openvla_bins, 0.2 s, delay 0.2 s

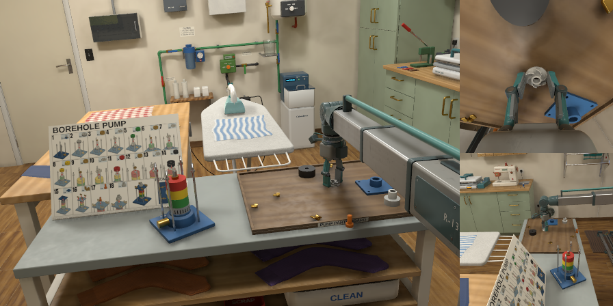R 337 89 1294, 8 93 35, 85 -25 47, 41. Camera 581, -8 -93 -35

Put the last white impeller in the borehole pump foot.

125 113 122 128 128 128 99
